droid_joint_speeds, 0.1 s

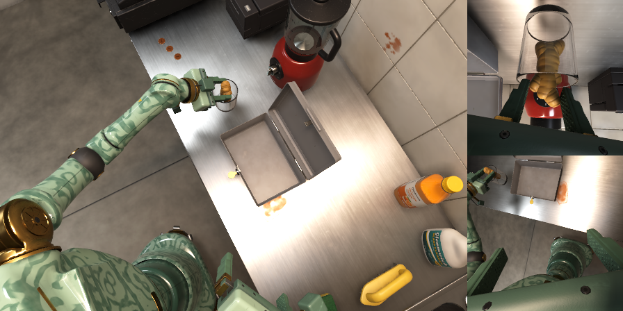R joints 103 26 -60 109 -120 118 25, 386 -26 448, 21 38 -90, 43 -87 -26, 110. L joints 16 30 11 92 58 -70 -4, 561 452 109, 77 -4 -63, 17 98 14, 43. Torso joints 451. Camera 388 53 1042, 11 21 -97, 89 -46 0

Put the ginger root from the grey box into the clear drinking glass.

[0.00, 0.00, 0.00, 0.00, 0.00, 0.00, 0.00, 0.00, 0.02, 0.00, -0.02, -0.03, -0.01, 0.01, -0.01, 0.47, 0.000]
